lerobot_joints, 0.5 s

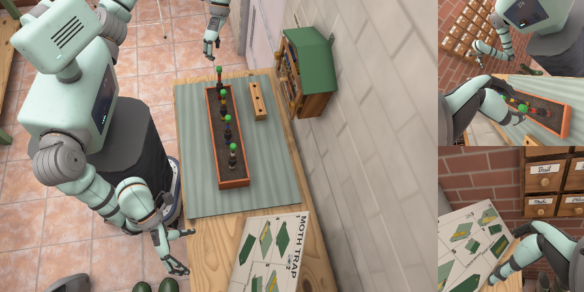R joints 33 16 24 144 52 -164 148, 429 -412 1045, 75 -2 -66, -4 -100 -2, 81, tips 13 -10 103, 18 89 104, 3 90 105. L joints 126 86 -104 106 -56 82 81, 431 209 1106, 11 -1 -99, 29 96 3, 38, tips 12 -14 104, 20 -65 105, 5 -65 105. Torso joints 216. Base. Camera 531 -505 1857, -6 44 -90, 99 10 -2
{"right_j1.pos": 33.0, "right_j2.pos": 16.4, "right_j3.pos": 23.8, "right_j4.pos": 144.3, "right_j5.pos": 51.7, "right_j6.pos": -164.0, "right_j7.pos": 147.5, "right_grip.pos": 100, "right_thumb_x.pos": 12.6, "right_thumb_y.pos": -10.3, "right_thumb_z.pos": 103.3, "right_index_x.pos": 17.8, "right_index_y.pos": 89.0, "right_index_z.pos": 104.3, "right_middle_x.pos": 3.4, "right_middle_y.pos": 89.6, "right_middle_z.pos": 105.3, "left_j1.pos": 125.9, "left_j2.pos": 85.5, "left_j3.pos": -103.6, "left_j4.pos": 106.1, "left_j5.pos": -56.0, "left_j6.pos": 82.4, "left_j7.pos": 81.4, "left_grip.pos": 47, "left_thumb_x.pos": 12.2, "left_thumb_y.pos": -14.4, "left_thumb_z.pos": 104.5, "left_index_x.pos": 20.2, "left_index_y.pos": -64.7, "left_index_z.pos": 105.4, "left_middle_x.pos": 5.2, "left_middle_y.pos": -65.1, "left_middle_z.pos": 105.2, "t1.pos": 215.9, "forward.pos": 0.0, "left.pos": 0.0, "turn_left.pos": 0.0}

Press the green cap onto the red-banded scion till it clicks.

{"right_j1.pos": 32.9, "right_j2.pos": 16.5, "right_j3.pos": 23.7, "right_j4.pos": 144.3, "right_j5.pos": 51.7, "right_j6.pos": -164.0, "right_j7.pos": 147.6, "right_grip.pos": 100, "right_thumb_x.pos": 12.6, "right_thumb_y.pos": -10.3, "right_thumb_z.pos": 103.3, "right_index_x.pos": 17.8, "right_index_y.pos": 89.0, "right_index_z.pos": 104.3, "right_middle_x.pos": 3.4, "right_middle_y.pos": 89.6, "right_middle_z.pos": 105.3, "left_j1.pos": 130.6, "left_j2.pos": 95.6, "left_j3.pos": -100.5, "left_j4.pos": 118.3, "left_j5.pos": -58.7, "left_j6.pos": 80.1, "left_j7.pos": 87.6, "left_grip.pos": 64, "left_thumb_x.pos": 12.2, "left_thumb_y.pos": -5.2, "left_thumb_z.pos": 104.5, "left_index_x.pos": 20.1, "left_index_y.pos": -73.5, "left_index_z.pos": 105.4, "left_middle_x.pos": 5.2, "left_middle_y.pos": -73.9, "left_middle_z.pos": 105.1, "t1.pos": 215.9, "forward.pos": 0.0, "left.pos": -0.1, "turn_left.pos": 0.0}
